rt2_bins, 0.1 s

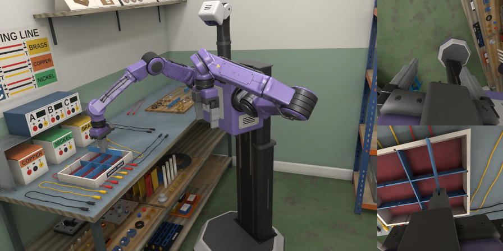R 613 -219 71, 0 0 -100, -79 -62 0, 2. L 318 281 302, 0 0 -100, 0 -100 0, 94. Base. Camera 840 1213 714, -40 -84 -37, -88 46 -8

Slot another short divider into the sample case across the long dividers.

0 128 128 128 128 128 128 254 128 128 128 128 128 128 0 128 128 128
